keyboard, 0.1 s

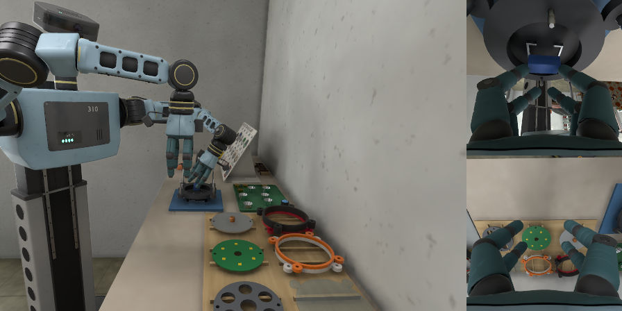R -122 181 619, 0 100 0, -9 0 100, 56, tips 19 -37 131, 19 35 131, -19 35 131, -19 -35 131. L -137 335 968, -52 85 -10, 18 0 -98, 38, tips 19 27 131, 19 -28 131, -19 -12 128, -19 12 128. Base. Camera 422, 1 23 97, 100 -5 0

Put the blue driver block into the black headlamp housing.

R> x7 thumb 0 1 1 index 0 2 1 middle 0 2 1 ring 0 -2 1 L> f3 x15 thumb 0 2 1 index 0 -1 1 middle 0 -1 0 ring 0 1 0
